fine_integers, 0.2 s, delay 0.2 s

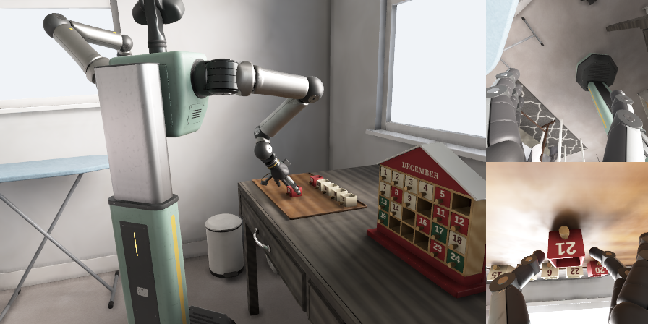R 432 -362 818, 41 -42 -81, 72 69 1, 65, tips 0 -42 145, 23 98 133, 0 40 147, -23 99 132. L 360 431 1196, 0 0 -100, 0 -100 0, 126, tips 0 76 145, 23 -74 147, 0 -74 147, -23 -74 147. Base. Camera -940 -756 1303, 88 41 -24, 40 -91 -5
43202,-36202,81772,10035,23383,-3158,6506,0,-4231,14508,2303,9817,13281,0,4045,14654,-2303,9892,13220,35959,43115,119626,31398,6,-34,12610,0,7573,14487,2303,-7403,14656,0,-7403,14656,-2303,-7403,14656,0,0,0

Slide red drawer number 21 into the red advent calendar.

43241,-36194,85059,10033,23384,-3164,6641,0,-4311,14506,2303,10217,12881,0,4132,14653,-2303,10243,12917,35956,43113,119628,31392,6,-36,12610,0,7573,14487,2303,-7403,14656,0,-7403,14656,-2303,-7403,14656,4,-7,1
